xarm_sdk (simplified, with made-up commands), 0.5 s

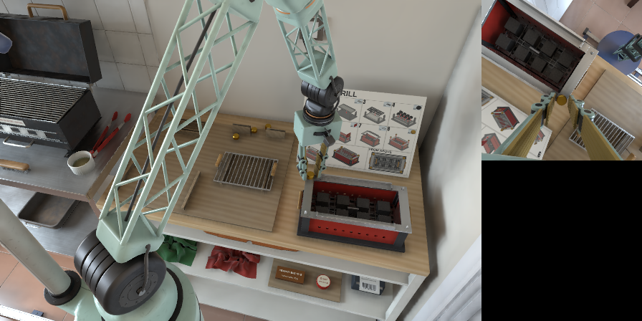R 636 -245 144, 0 0 -100, -59 81 0, 36. Base. Camera -176 -402 1054, 61 32 -72, 41 -91 -5
arm.set_servo_cartesian([636.4, -244.5, 144.0, 179.9, -0.1, -143.8])
arm.set_gripper_position(172)
base.move(0.0, 0.0, 0.0)

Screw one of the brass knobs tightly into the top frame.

arm.set_servo_cartesian([636.4, -244.4, 144.0, 179.9, -0.1, -97.9])
base.move(0.0, 0.2, 0.0)
